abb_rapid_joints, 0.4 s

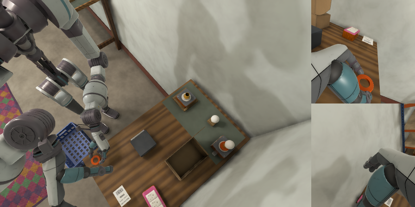R joints 95 61 -71 127 -135 107 -20, 662 -308 539, 76 19 -62, 8 -97 -21, 119, tips 21 -14 152, 30 130 154, 6 130 155. L joints 13 8 -54 107 -6 -44 82, 448 -294 55, 3 -80 -60, -100 -5 1, 30, tips 21 -23 153, 22 -92 154, 9 -55 79. Torso joints 563. Base. Camera 779 -163 1083, -18 31 -93, 87 50 0
T_ROB_R: MoveAbsJ [94.9,61.1,-70.7,127.2,-135.0,106.7,-19.8], vmax, fine, tool0;
T_ROB_R: g_MoveTo 119.0;
T_ROB_R: Set_thumb [21.3,-13.6,151.9];
T_ROB_R: Set_index [29.9,129.6,153.6];
T_ROB_R: Set_middle [5.8,130.2,154.5];
T_ROB_L: MoveAbsJ [13.3,7.8,-53.5,107.3,-5.5,-44.2,82.2], vmax, fine, tool0;
T_ROB_L: g_MoveTo 30.4;
T_ROB_L: Set_thumb [21.1,-22.8,153.0];
T_ROB_L: Set_index [21.7,-92.0,154.3];
T_ROB_L: Set_middle [8.8,-55.1,78.8];
Set_torso [562.7];
Set_base [0.0,0.0,0.0];

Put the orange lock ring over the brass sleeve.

T_ROB_R: MoveAbsJ [95.0,61.1,-70.7,127.3,-135.0,106.7,-19.8], vmax, fine, tool0;
T_ROB_R: Set_thumb [21.2,-13.5,151.9];
T_ROB_L: MoveAbsJ [8.3,11.0,-45.6,115.6,-10.9,-49.2,87.0], vmax, fine, tool0;
T_ROB_L: g_MoveTo 15.1;
T_ROB_L: Set_thumb [21.7,-35.1,151.3];
T_ROB_L: Set_index [22.7,-80.1,152.5];
T_ROB_L: Set_middle [8.8,-55.1,78.6];
Set_base [0.1,0.0,0.0];
